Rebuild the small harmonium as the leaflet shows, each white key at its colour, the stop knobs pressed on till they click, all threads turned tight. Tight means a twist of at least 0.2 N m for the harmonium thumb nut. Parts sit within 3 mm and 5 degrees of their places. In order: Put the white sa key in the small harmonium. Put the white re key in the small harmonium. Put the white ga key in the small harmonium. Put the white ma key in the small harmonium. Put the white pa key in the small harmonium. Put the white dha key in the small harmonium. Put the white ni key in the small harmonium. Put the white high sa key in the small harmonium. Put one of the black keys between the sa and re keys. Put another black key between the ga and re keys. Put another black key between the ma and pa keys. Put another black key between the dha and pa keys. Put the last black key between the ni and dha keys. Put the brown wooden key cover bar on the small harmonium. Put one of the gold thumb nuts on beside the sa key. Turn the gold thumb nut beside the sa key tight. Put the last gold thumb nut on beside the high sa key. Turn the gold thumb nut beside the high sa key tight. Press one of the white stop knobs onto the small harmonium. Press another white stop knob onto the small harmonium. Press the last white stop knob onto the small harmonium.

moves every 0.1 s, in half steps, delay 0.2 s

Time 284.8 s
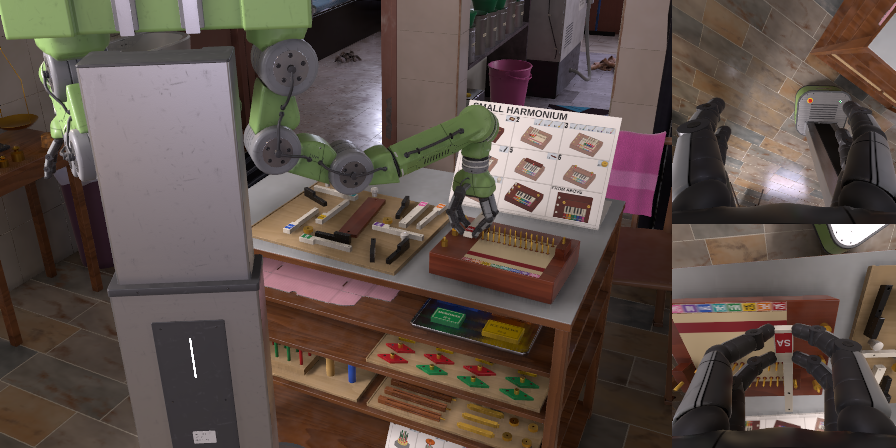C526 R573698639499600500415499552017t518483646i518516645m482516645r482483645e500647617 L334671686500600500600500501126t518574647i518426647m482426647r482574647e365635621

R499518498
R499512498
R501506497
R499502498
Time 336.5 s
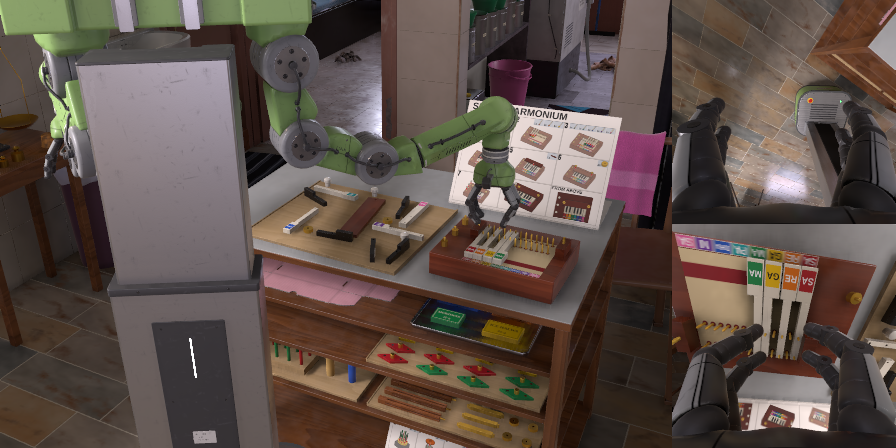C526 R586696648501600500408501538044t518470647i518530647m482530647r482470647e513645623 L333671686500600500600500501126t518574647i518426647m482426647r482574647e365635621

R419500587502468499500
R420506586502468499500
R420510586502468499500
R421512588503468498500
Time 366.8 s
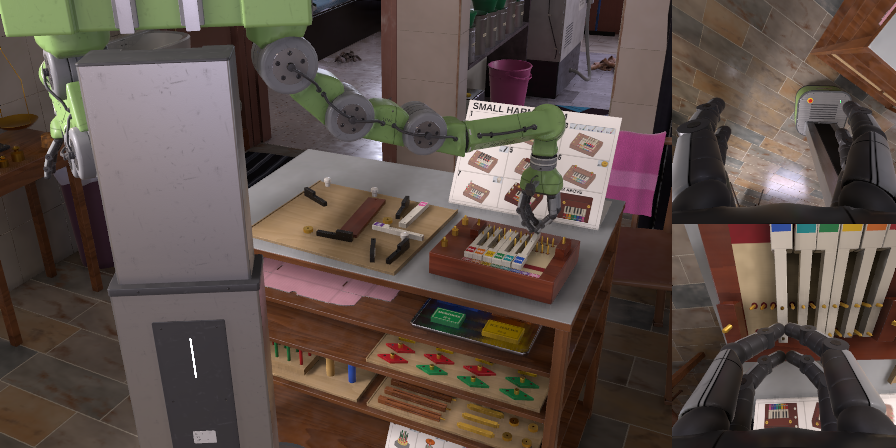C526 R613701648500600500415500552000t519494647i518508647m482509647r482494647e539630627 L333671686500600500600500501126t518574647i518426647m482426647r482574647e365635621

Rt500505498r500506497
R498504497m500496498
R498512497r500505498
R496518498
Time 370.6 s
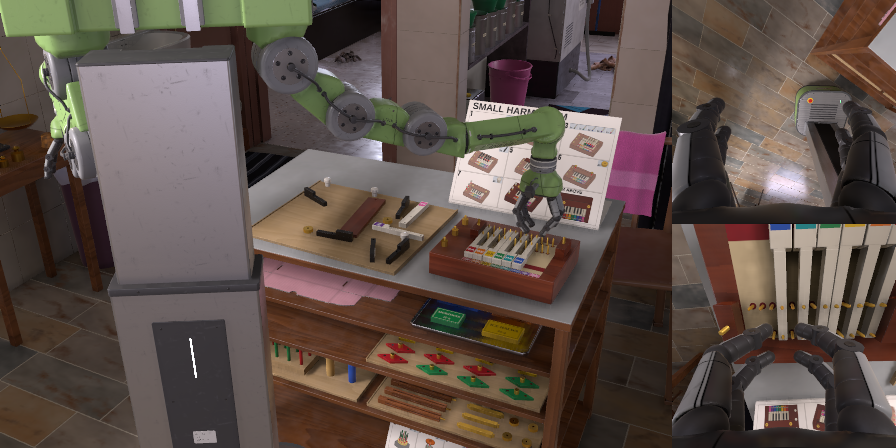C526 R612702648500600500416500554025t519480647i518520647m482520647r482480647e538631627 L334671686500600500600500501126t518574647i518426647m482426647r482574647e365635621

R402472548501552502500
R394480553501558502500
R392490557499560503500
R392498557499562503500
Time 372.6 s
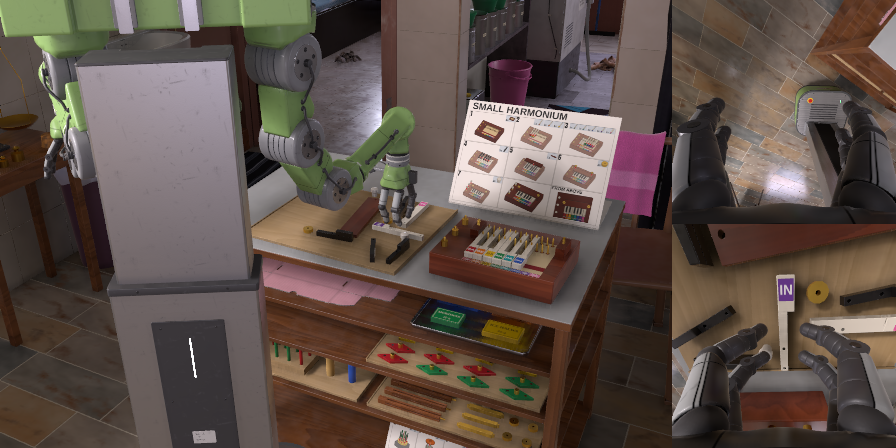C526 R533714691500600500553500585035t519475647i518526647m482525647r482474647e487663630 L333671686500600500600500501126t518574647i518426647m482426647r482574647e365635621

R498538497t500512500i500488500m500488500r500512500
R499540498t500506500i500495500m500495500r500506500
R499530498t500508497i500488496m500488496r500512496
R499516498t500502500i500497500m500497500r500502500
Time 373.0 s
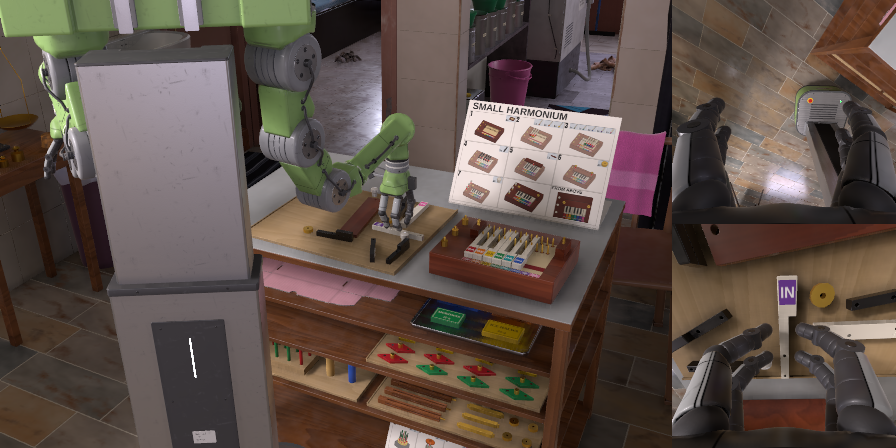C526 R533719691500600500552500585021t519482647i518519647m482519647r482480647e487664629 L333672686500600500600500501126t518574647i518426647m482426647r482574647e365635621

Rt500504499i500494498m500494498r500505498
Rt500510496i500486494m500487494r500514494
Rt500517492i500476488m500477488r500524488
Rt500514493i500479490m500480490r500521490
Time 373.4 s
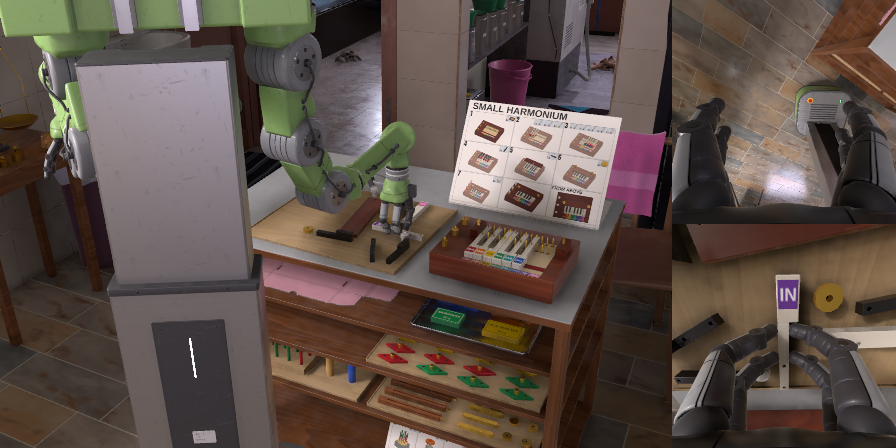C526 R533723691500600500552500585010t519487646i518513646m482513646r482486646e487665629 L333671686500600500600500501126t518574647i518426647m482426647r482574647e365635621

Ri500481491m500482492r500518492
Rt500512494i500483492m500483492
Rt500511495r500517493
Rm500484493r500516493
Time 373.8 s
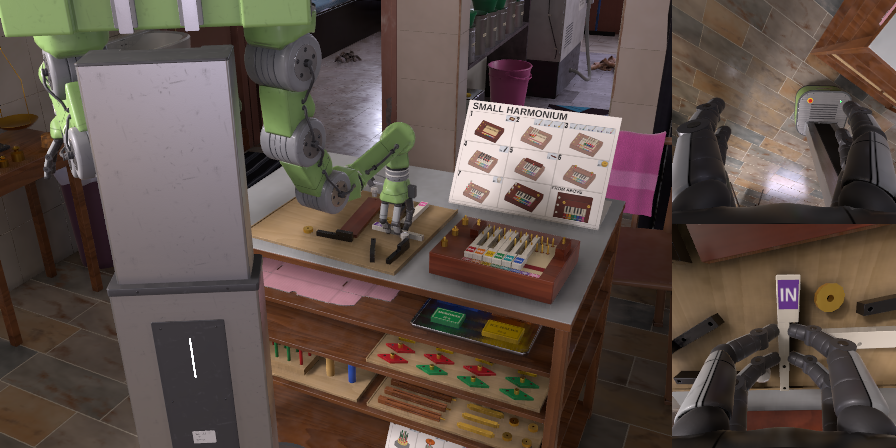C526 R533723691500600500552500585007t519489645i518512645m482511645r482488645e487665629 L333671686500600500600500501126t518574647i518426647m482426647r482574647e365635621

R499496498i500484493
R499484498
R500466500
R500450500
R501442497
R509436489498494501500
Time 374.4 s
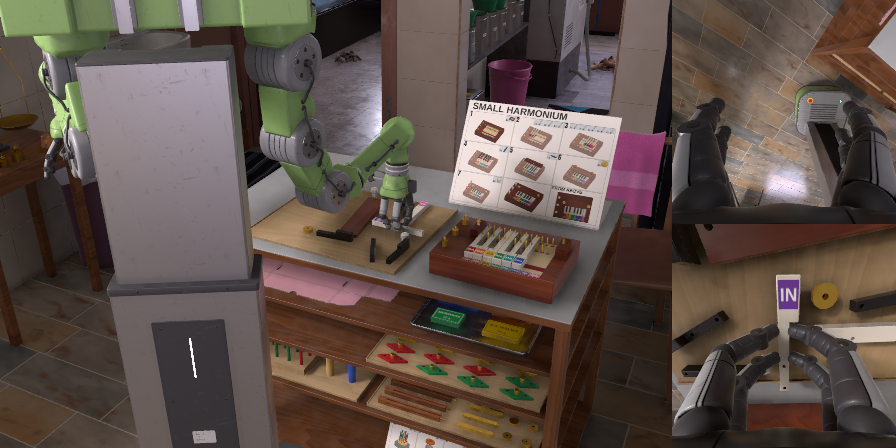C526 R533719691500600500552500585007t519489645i518512645m482511645r482488645e487665629 L333672686500600500600500501126t518574647i518426647m482426647r482574647e365635621

R523434480498486501500
R550436460500472500500
R577442439499456498500
R595452425497446499500
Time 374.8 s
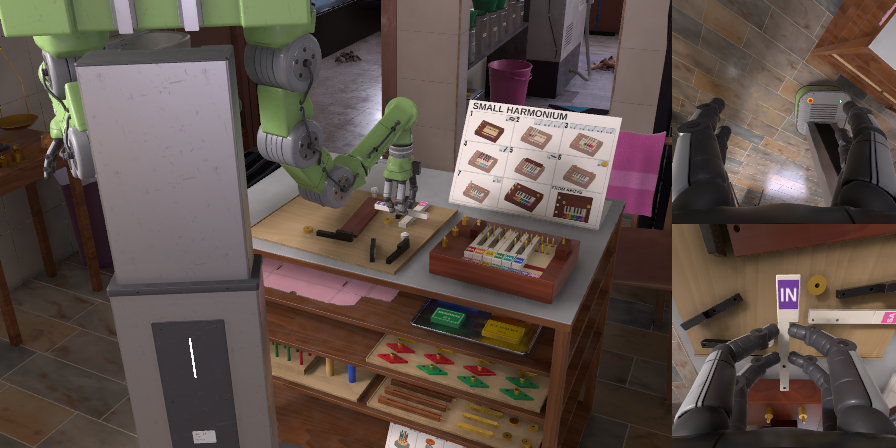C526 R536705688500600501546500589007t519489645i518512645m482511645r482488645e488662630 L333672686500600500600500501126t518574647i518426647m482426647r482574647e365635621

R603462417498440501500
R608474414498436501500
R608484414499436498500
R607494415499438498500
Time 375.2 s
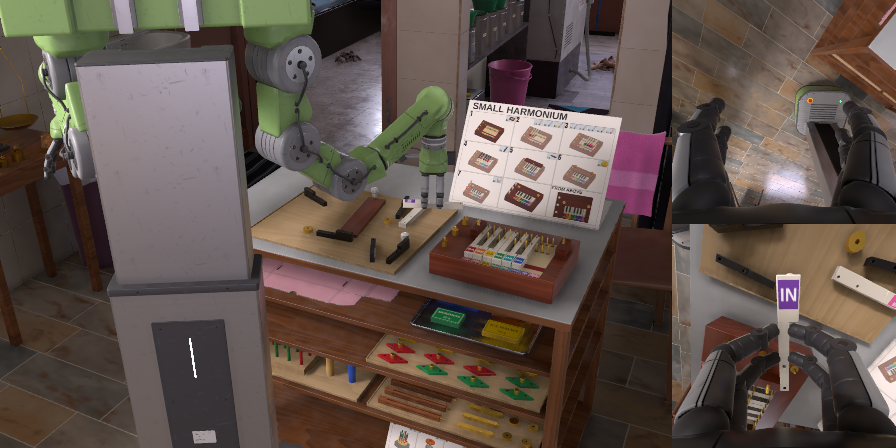C526 R556696672500600501507499600007t519489645i518512645m482511645r482488645e496656628 L333671686500600500600500501126t518574647i518426647m482426647r482574647e365635621

R607502415499438498500
R607508412499438498500
R607512412499438498500
R604516414501438497500
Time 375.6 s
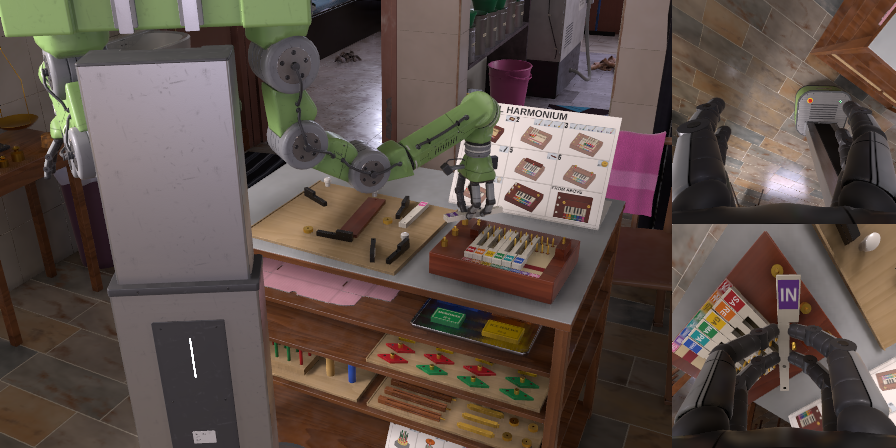C526 R579696654499600500462499592007t519489645i518512645m482511645r482488645e509651625 L333671686500600500600500501126t518574647i518426647m482426647r482574647e365635621

R602518418501440497500
R587518428499448496500
R570516442499458496500e554456481 Le500502500
R546514460499472496500
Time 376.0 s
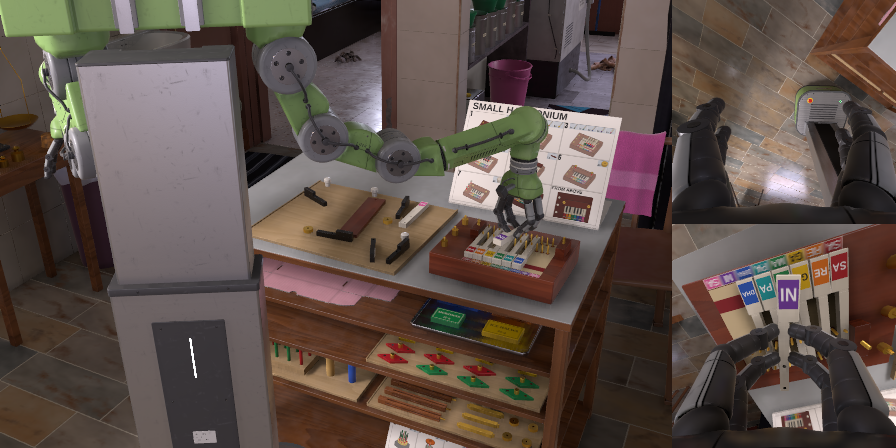C526 R601699637498600500426499567007t519489645i518512645m482511645r482488645e525643621 L334671686500600500600500501126t518574647i518426647m482426647r482574647e365635621

R524510479501484497500
R509506492
R502500496
hold
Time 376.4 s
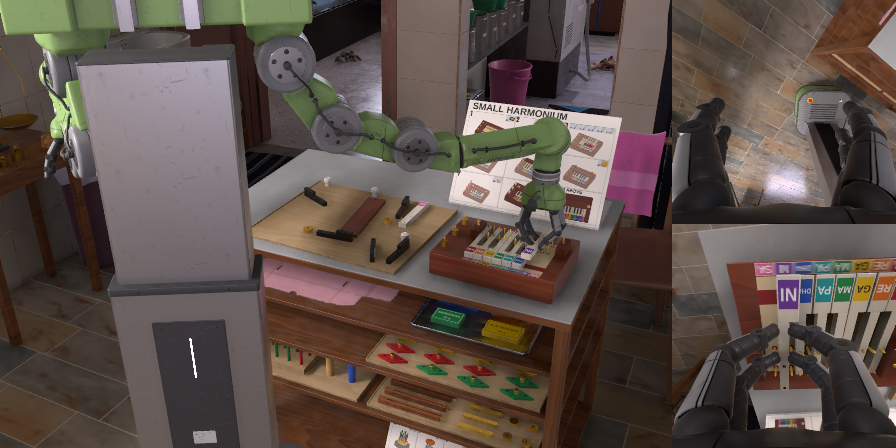C526 R609703630499600500415499552007t519489645i518512645m482511645r482488645e534636618 L333671686500600500600500501126t518574647i518426647m482426647r482574647e365635621

hold
hold
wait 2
R496502498499498498500
R498506497
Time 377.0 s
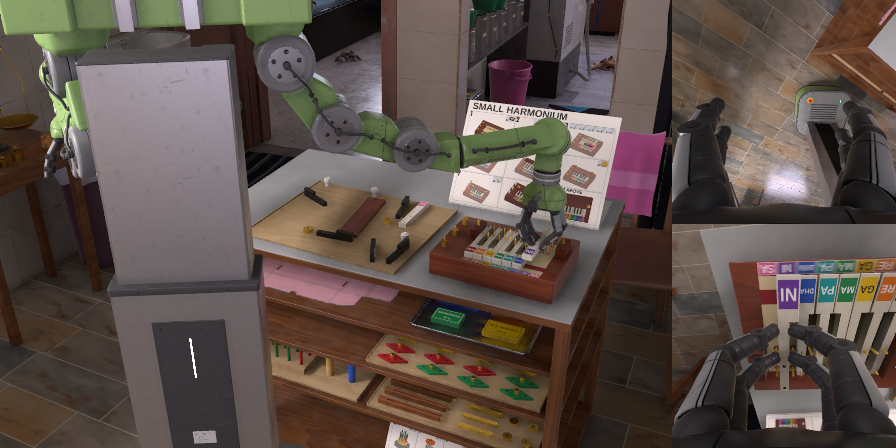C526 R610703630500600500415500552007t519489645i518512645m482511645r482488645e534636618 L333671686500600500600500501126t518574647i518426647m482426647r482574647e365635621

R499510498
R499510498
R497514499
R499512498502500499500
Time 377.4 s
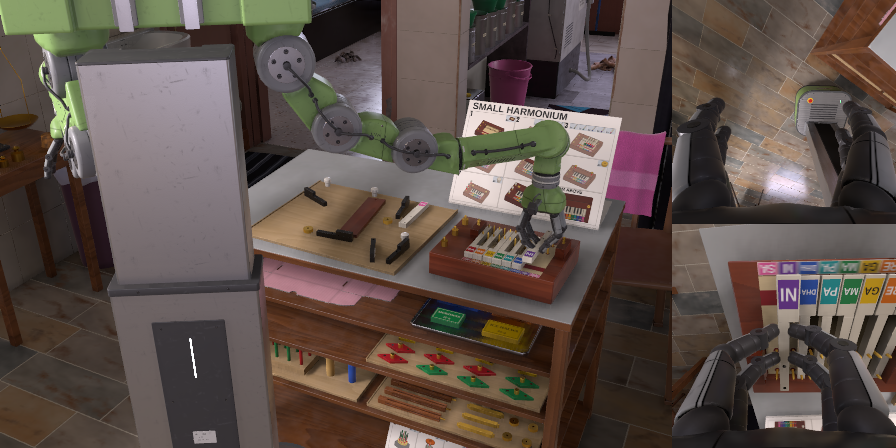C526 R610705630500600499414501552007t519489645i518512645m482511645r482488645e534636618 L333671686500600500600500501126t518574647i518426647m482426647r482574647e365635621

R498508497
R498504497
hold
hold
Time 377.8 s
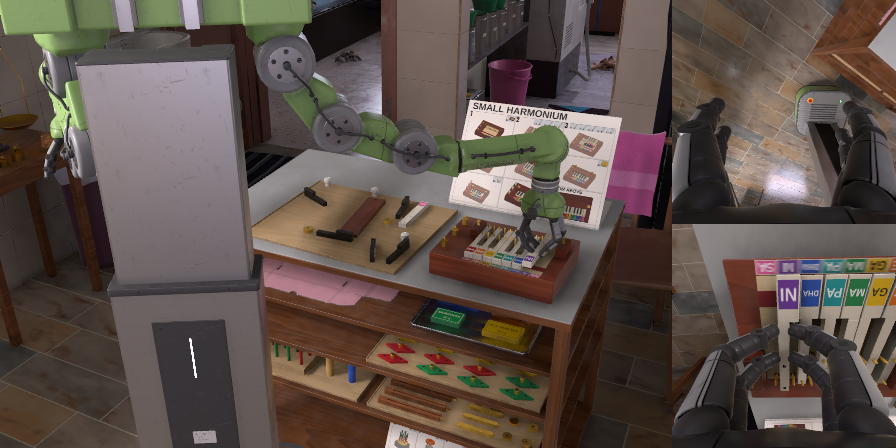C526 R610707629501600500414501551007t519489645i518512645m482511645r482488645e533637618 L333671686500600500600500501126t518574647i518426647m482426647r482574647e365635621

hold
Rt500506498i500492497m500492497r500508497
Rt500501500i500499500m500499500r500501500
Rt500499500i500501500m500501500r500499500
Rt500499500i500501500m500501500r500498500
Rt500498499i500502499m500502499
Rt500497500i500502500m500502500r500497500
Rt500496500i500504500m500504500r500497500
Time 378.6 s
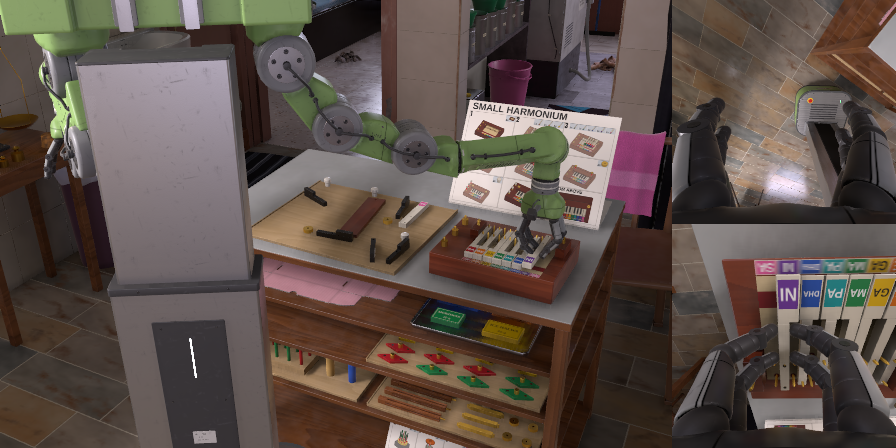C526 R610707629501600500414501551011t519487646i518514646m482513646r482486645e533637618 L333671686500600500600500501126t518574647i518426647m482426647r482574647e365635621

Rt500496500r500497500
Ri500504501m500504501r500497501
Rt500498501r500497501
R497494499
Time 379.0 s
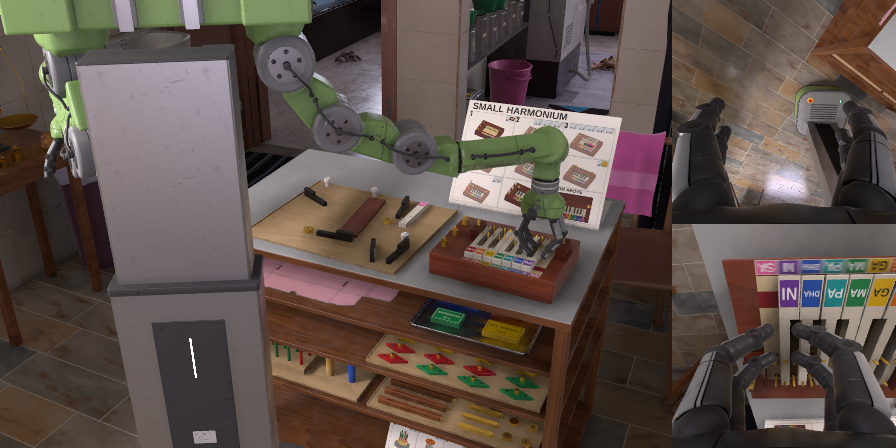C526 R610707629501600500414501552019t519482646i518517646m482517645r482483645e533637618 L333671686500600500600500501126t518574647i518426647m482426647r482574647e365635621

R497486499
R497482499i500501500m500501500
R499480498t500499500i500501500m500501500r500499500
R499482498
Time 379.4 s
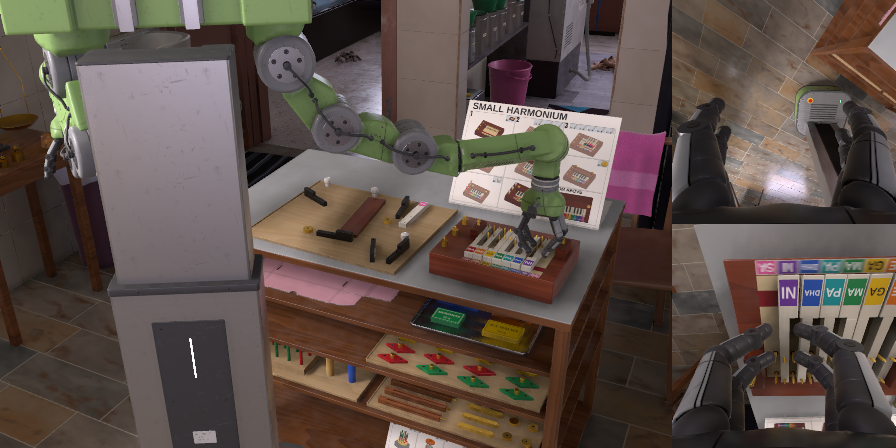C526 R610706630501600500414501551022t519481647i518519646m482519646r482481646e533637618 L333671686500600500600500501126t518574647i518426647m482426647r482574647e365635621

hold
Rm500501500
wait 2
R498494497t500494500i500506500m500506500r500494500
R497488499500498500500t500490500i500511500m500510500r500489500
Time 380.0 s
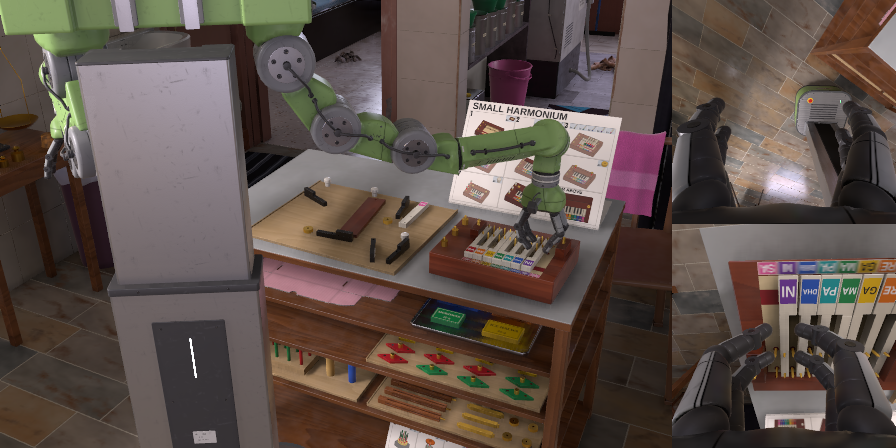C526 R610703630501600500414501552024t519480647i518520646m482520646r482480646e533637618 L333671686500600500600500501126t518574647i518426647m482426647r482574647e365635621

R491482508500490500500
R483480521500478500500r500494500
R464480548500452500500
R450478576500424500500
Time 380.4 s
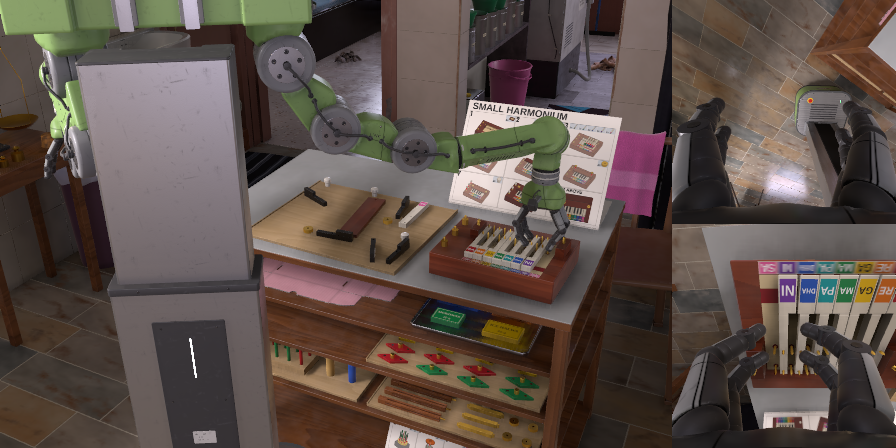C526 R609701630501600500413501549041t519471647i518528647m482528646r482472646e533636618 L333671686500600500600500501126t518574647i518426647m482426647r482574647e365635621

R436480595498406501500
R430480604499400503500
R428484605501396502500
R430488604501394502500
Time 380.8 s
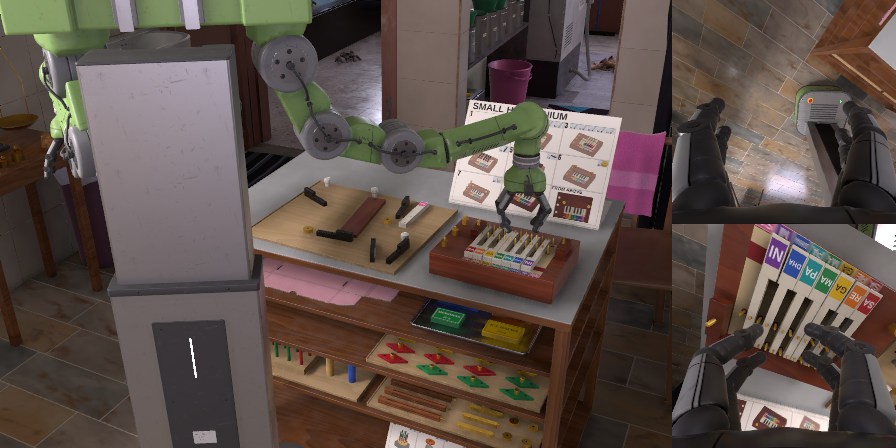C526 R600697645501600500400501501045t519470647i518531646m482530646r482470646e525639624 L333671686500600500600500501126t518574647i518426647m482426647r482574647e365635621

R428494605501394502500
R428498605501394502500
R428504605501394502500
R429510607501394502500
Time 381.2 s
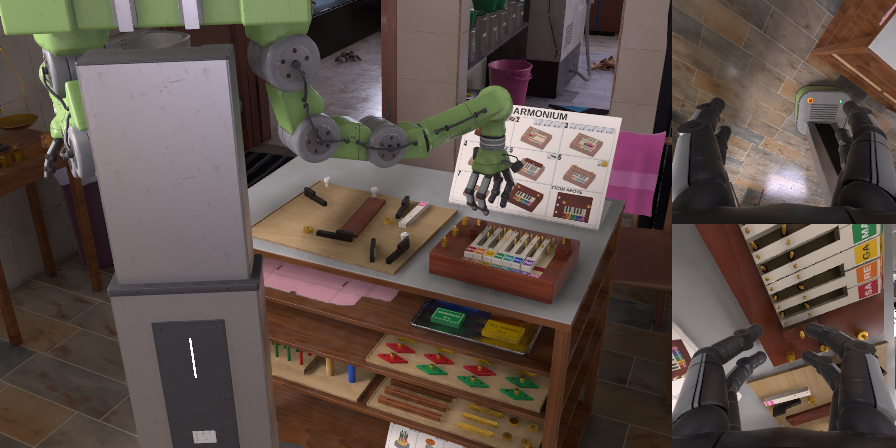C526 R585695668500600500428500431045t519470647i518531646m482530646r482470646e517639632 L333671686500600500600500501126t518574647i518426647m482426647r482574647e365635621

R429518607503396501500
R428526605502396499500
R430538604502394499500
R430550604503396501500
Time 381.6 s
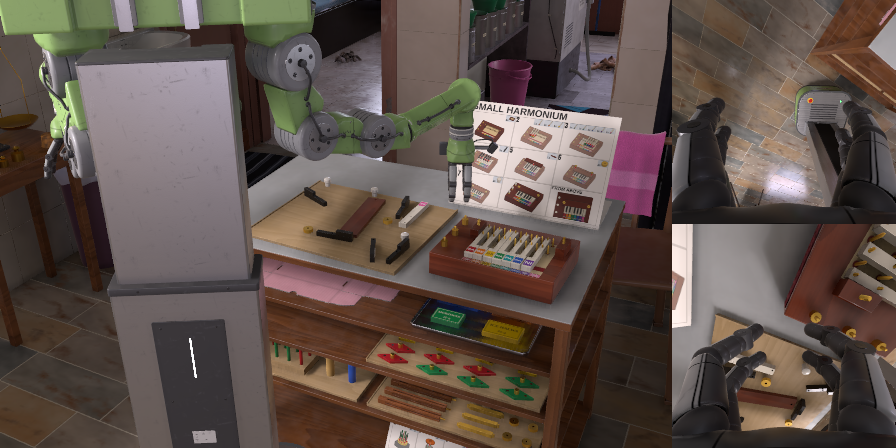C526 R570698692499600500498500400045t519470647i518531646m482530646r482470646e511637642 L333671686500600500600500501126t518574647i518426647m482426647r482574647e365635621

R436552595503406501500
R444548582503418501500
R463538556503442501500
R479524530503468501500
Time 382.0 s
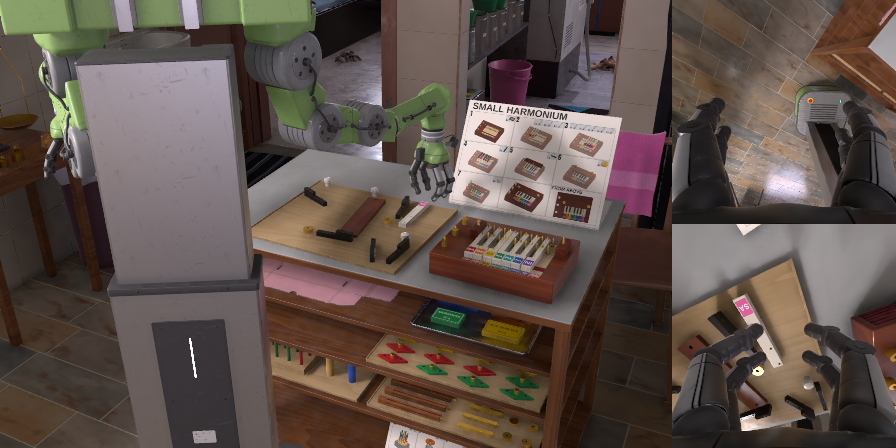C526 R557706712499600499561500421045t519470647i518531646m482530646r482470646e508635655 L333671686500600500600500501126t518574647i518426647m482426647r482574647e365635621

R492510510504488499500
hold
R499498496502500499500
hold
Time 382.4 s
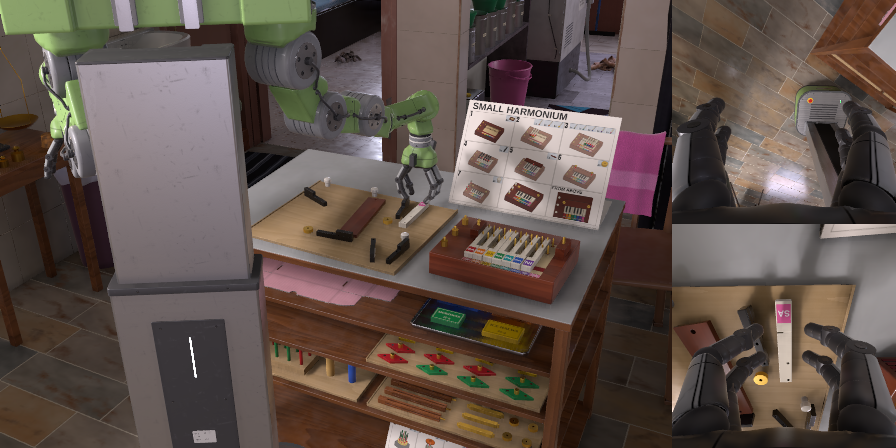C526 R550714723499600499586500449045t519470647i518531646m482530646r482470646e508633661 L333672686500600500600500501126t518574647i518426647m482426647r482574647e365635621

R499500498t500503500i500497500m500498500r500502500
R499512498t500509500i500492500m500492500r500508500
R498524497t500512500i500488500m500489500r500512500
R498536497t500505500i500489500m500489500r500511500
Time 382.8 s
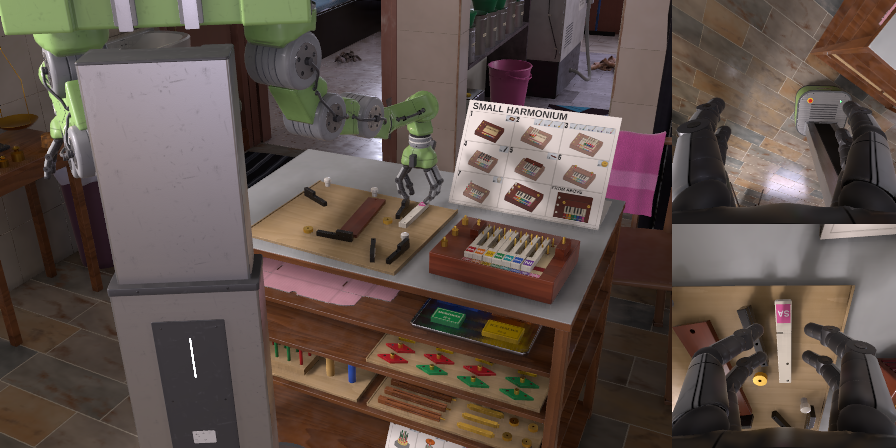C526 R550714723500600500586500449044t519470647i518530646m482530646r482470646e508634661 L333671686500600500600500501126t518574647i518426647m482426647r482574647e365635621

R498540497t500505500i500495500m500496500r500505500
R499530498t500501500m500499500r500501500
R499514498t500506498i500494498m500495498r500506498
R499504498t499502500i500498500m500498500r500502500
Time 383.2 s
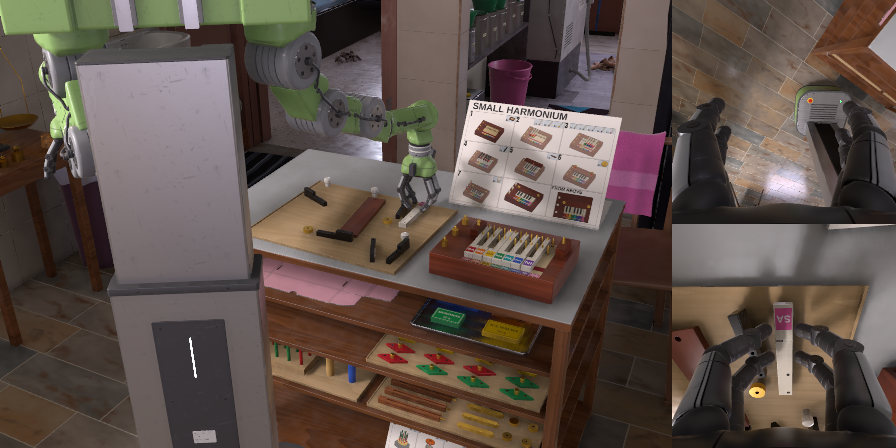C526 R550720722500600500586500449024t519480647i518520647m482520646r482481647e509634662 L333671686500600500600500501126t518574647i518426647m482426647r482574647e365635621

R498500497t500504499i500495499m500496499r500505499
Rt500507498i500490497m500491497r500509497
Rt500510496i500485494m500486495r500514495
Rt500508497i500488495m500488496r500511496
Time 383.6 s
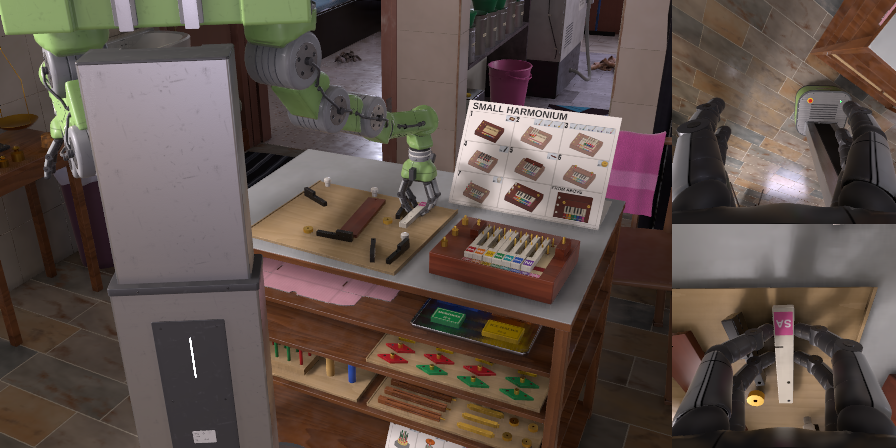C526 R550724723500600500586500449020t519482646i518518646m482518646r482482646e509634663 L333671686500600500600500501126t518574647i518426647m482426647r482574647e365635621

Rt500507498i500490497m500491497r500509497
Rt500506498i500491497m500492497r500508497
Ri500492497m500493498
R498496497t500507497i500490496m500491497r500509497
R499488498t500511495i500484493m500485494r500515494
R499480498t500512495i500482493m500483493r500517493
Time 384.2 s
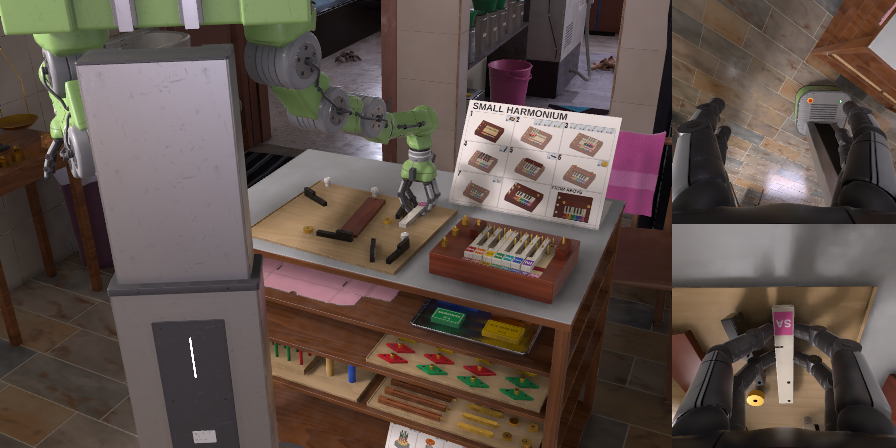C526 R550724722500600500586500449018t519483646i518517646m482517646r482484646e509634663 L333671686500600500600500501126t518574647i518426647m482426647r482574647e365635621

R499470498t500512495
R499464496i500482493m500483493r500517493
R504456488500508500500
R511456473500522500500
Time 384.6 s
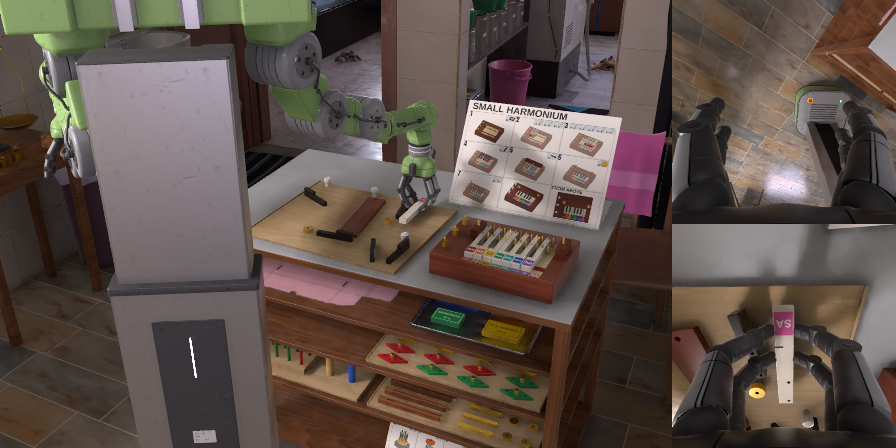C526 R550719722500600500586500449017t519484646i518517646m482517645r482484646e508635661 L333671686500600500600500501126t518574647i518426647m482426647r482574647e365635621

R528454448500546500500
R545452422498568501500
R559452404498584501500
R564454393498592501500
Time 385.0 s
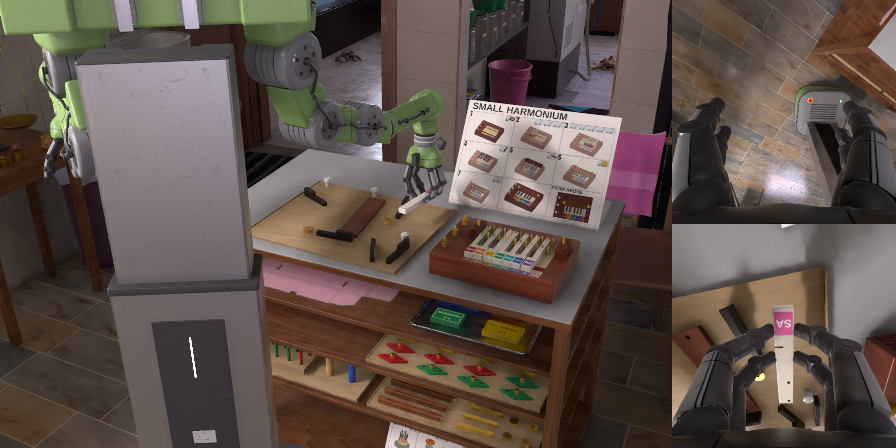C526 R555710715500600501571500430017t519484646i518517646m482517645r482484646e507636655 L333672686500600500600500501126t518574647i518426647m482426647r482574647e365635621

R564456390498596501500
R562460391498598501500
R562466391498598501500
R564472390498598501500
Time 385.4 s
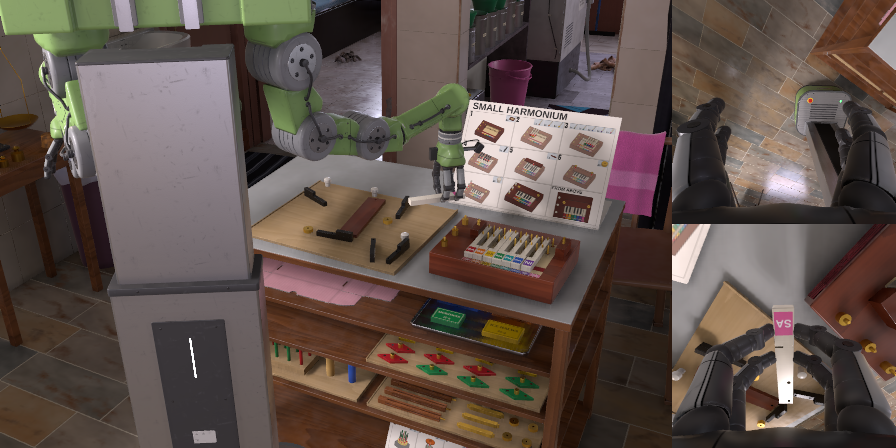C526 R568700693500600501512501401017t519484646i518517646m482517645r482484646e509639643 L333671686500600500600500501126t518574647i518426647m482426647r482574647e365635621

R566480389497598499500
R566488389497598499500
R565496392498598501500
R565502392498598501500
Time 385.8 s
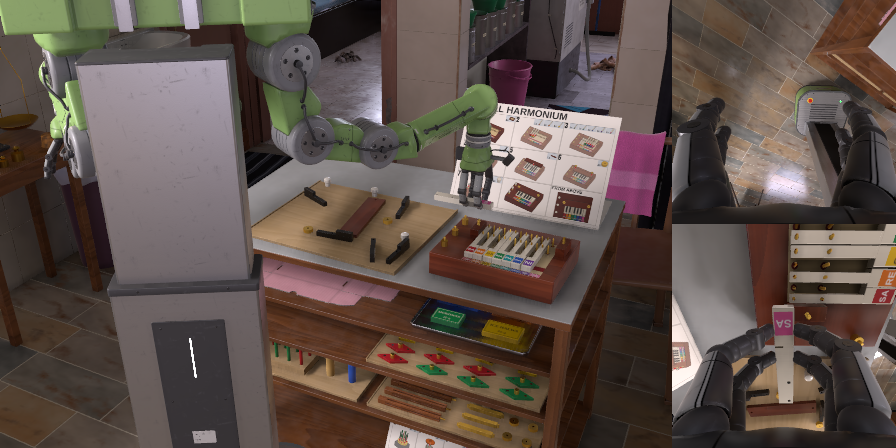C526 R581695670500600501443501418017t519484646i518517646m482517645r482484646e513640633 L333671686500600500600500501126t518574647i518426647m482426647r482574647e365635621

R563508391498596501500
R563512391499594498500
R561512393499594498500
R559514396499592498500
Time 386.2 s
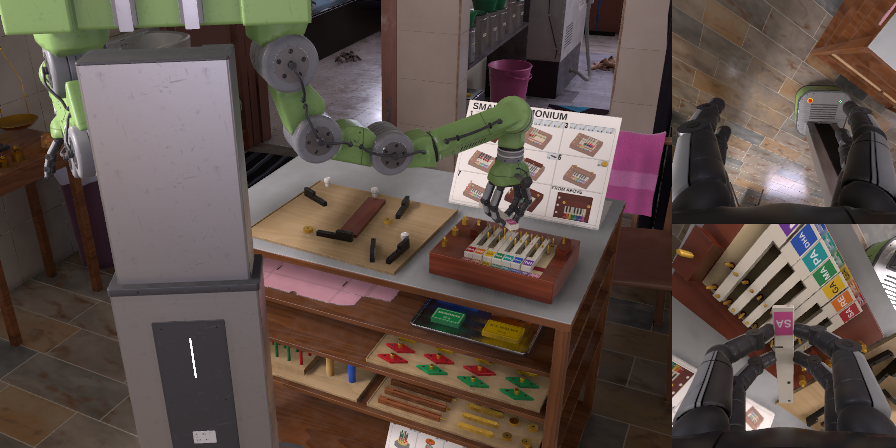C526 R594696649499600501405499468017t519484646i518517646m482517645r482484646e521640625 L333671686500600500600500501126t518574647i518426647m482426647r482574647e365635621

R551514411499580498500
R541514427499564498500
R526512452499542498500
R512510475499524498500
